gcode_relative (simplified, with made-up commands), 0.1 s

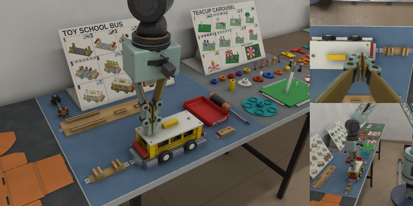R 552 -551 112, 0 0 -100, 100 -10 0, 1. Base. Camera 860 -19 579, -44 -72 -54, -86 51 2

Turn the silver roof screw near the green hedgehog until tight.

G91 G1 X0.0 Y0.0 Z0.0 A0.0 B0.0 C0.0 S16.0
